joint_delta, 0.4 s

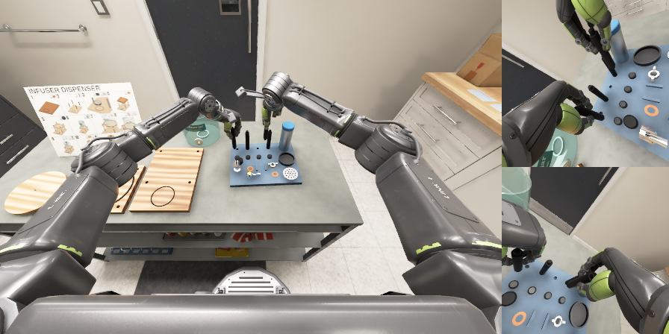R joints 79 16 -74 70 45 -77 57, 651 -62 183, 0 1 -100, 100 -7 0, 10, tips 15 33 124, 24 57 125, 7 58 125, -10 42 56, -22 42 51. L joints 72 22 -69 65 67 -58 3, 647 75 132, 1 1 -100, -80 60 0, 10, tips 15 -32 124, 24 -57 125, 6 -58 125, -10 -42 56, -22 -42 51. Torso joints 460. Base. Head 0 52. Camera 101 0 602, 62 0 -79, 0 -100 0

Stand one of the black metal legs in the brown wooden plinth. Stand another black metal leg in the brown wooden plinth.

R543454496477468317727490t501511497i499495498m499495498r500500500l500500500 L494552512588530471476490t501489497i499506498m500505498r500500500l500500500 T499 B500500500 E500500
